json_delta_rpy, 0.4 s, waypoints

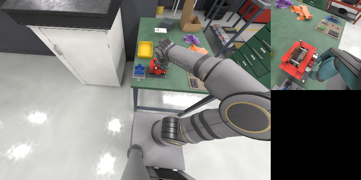R 437 57 122, 42 41 -81, 0 -89 -46, 10, tips 13 23 104, 13 56 105, 5 36 63. Base. Camera 5 165 563, 48 5 -87, 10 -100 0

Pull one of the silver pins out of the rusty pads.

{"arm": {"position": {"x": 10.0, "y": 6.8, "z": -20.3}, "rotation": {"roll": 0.0, "pitch": -0.1, "yaw": 0.4}, "grip": 0.05, "thumb": {"thumb_x": 0.0, "thumb_y": 5.0, "thumb_z": 0.0}, "index": {"index_x": 0.0, "index_y": -3.0, "index_z": 0.0}, "middle": {"middle_x": 0.0, "middle_y": 0.0, "middle_z": 0.1}}}
